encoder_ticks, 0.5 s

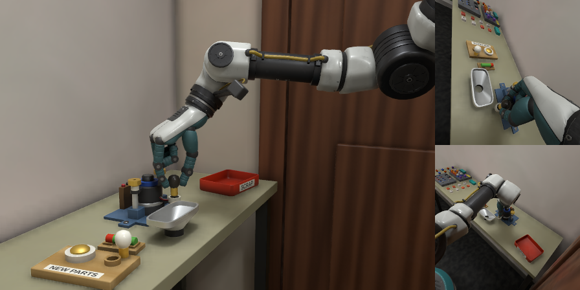R joints 12 36 81 54 -62 -33, 484 -429 73, 1 0 -100, 92 40 0, 8, tips 16 31 124, 15 63 125, 7 45 63, -10 43 56, -22 42 51. Torso joints 452. Base. Camera 412 359 284, -1 -98 -18, -100 1 0
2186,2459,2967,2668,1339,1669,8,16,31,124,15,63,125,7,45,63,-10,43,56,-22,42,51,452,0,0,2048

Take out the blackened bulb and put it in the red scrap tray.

2154,2496,3036,2644,1340,1791,0,17,49,118,18,46,119,7,45,62,-10,43,55,-22,42,51,452,0,0,2048
